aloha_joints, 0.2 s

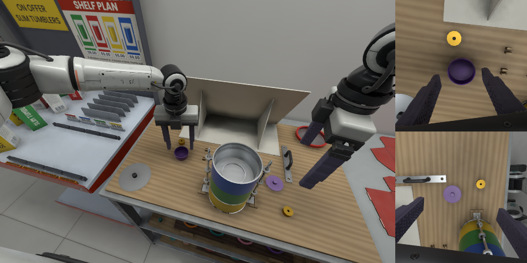R joints 116 44 -109 107 -73 85 -19, 437 -196 198, 0 0 -100, -98 22 0, 128. L joints 96 31 -108 87 -83 75 66, 511 164 75, 0 0 -100, 21 -98 0, 72. Torso joints 359. Base. Head 13 45. Camera 149 18 531, 69 15 -71, 22 -98 0
[1.679, 0.548, -1.890, 1.514, -1.457, 1.316, 1.152, 0.56, 2.017, 0.765, -1.898, 1.859, -1.266, 1.476, -0.327, 1.00, 0.359, 0.000, 0.000, 0.000, 0.220, 0.785]

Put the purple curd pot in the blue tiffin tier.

[1.679, 0.549, -1.890, 1.514, -1.457, 1.317, 1.152, 0.56, 1.992, 0.869, -1.923, 1.832, -1.315, 1.482, -0.406, 1.00, 0.359, 0.000, 0.000, 0.000, 0.219, 0.785]
